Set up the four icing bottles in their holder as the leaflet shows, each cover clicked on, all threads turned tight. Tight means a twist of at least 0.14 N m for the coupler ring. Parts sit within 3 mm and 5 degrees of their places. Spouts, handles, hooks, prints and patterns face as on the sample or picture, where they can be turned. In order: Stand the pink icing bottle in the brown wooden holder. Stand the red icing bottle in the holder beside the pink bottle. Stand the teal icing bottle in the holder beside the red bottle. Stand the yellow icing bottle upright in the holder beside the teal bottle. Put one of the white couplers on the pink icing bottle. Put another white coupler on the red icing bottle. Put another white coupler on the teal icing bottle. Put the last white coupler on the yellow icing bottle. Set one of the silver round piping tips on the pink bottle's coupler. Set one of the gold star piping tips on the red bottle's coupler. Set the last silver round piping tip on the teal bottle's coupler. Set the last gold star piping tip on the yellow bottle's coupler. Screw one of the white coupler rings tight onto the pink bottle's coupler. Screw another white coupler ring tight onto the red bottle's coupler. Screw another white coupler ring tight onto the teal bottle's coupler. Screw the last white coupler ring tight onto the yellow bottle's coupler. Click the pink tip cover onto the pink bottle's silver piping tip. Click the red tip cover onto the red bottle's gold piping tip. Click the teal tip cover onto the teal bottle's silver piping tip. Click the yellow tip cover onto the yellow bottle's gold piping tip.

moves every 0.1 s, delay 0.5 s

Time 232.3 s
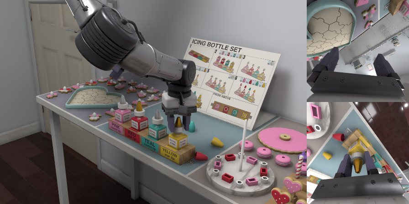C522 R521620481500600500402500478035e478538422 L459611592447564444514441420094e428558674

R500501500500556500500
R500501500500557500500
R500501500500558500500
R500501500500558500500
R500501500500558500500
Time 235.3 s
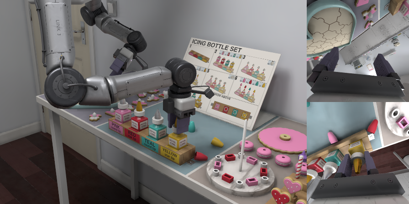C522 R521620482500600500552500414035e445576451 L459611593447564444514441420094e428558674

R500500499500457500500
R500500500500448500500
R500499500500445500500
R500500500500444500500
R500500500501444500500
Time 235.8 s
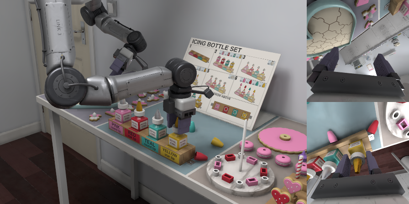C522 R521620482500600500563500423043e447574448 L459611593447564444514441420094e428558674

R500500500501444500500
R500500500500444500500
R500500500500444500500
R500500500500444500500
R500499500500445500500
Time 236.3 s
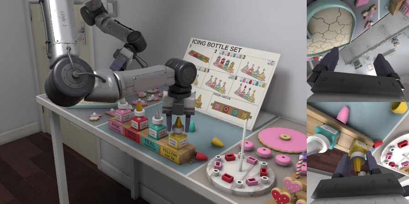C522 R521621481500600499600500509043e455565435 L459611592447564444514441420094e428558674

R500499500500445500500
R501500500500444500500
R500500500500444500500
R500500500500444500500
R500500500500444500500
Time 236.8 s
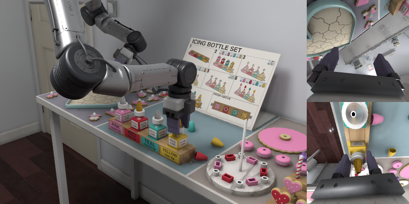C522 R521621481500600500543500590043e462556428 L459611592447564444514441420094e428558674

R500500500500444500500
R500500500500443500500
R500500500500444500500
R500500500500444501500
R500500500500445501500
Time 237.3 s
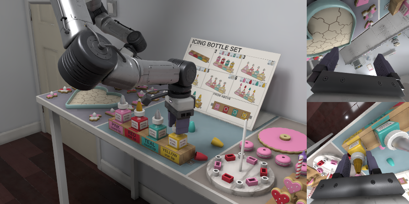C522 R521620481500600500445500583043e469549424 L459611593447564444514441420094e428558674

R500500500500451500500
R500500500500460500500
R500500500500476500500
R500499500500491500500
hold
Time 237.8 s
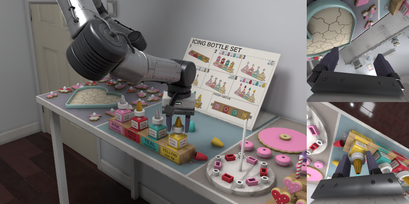C522 R521621482500600500400500504043e473544423 L459611592447564444514441420094e428558674

R500500500
R501500500500500500487
hold
hold
hold
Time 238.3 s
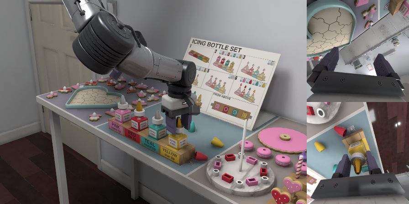C522 R521620481500600500415500448043e476540422 L459611593447564444514441420094e428558674

R500500500500502500500
R500500500500514500500
R500500500500529500494
R500500500500543500500
R500500500500552500500
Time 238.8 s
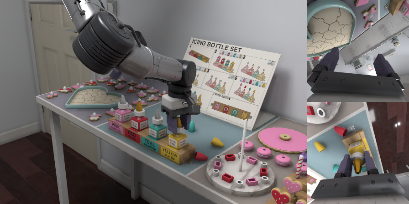C522 R521620481500600500415500448035e476540422 L459611593447564444514441420094e428558674

R500501500500555500500
R500501500500556500500
R500501500500556499500e490510503
R500501500500556499500
R501501500500557500500
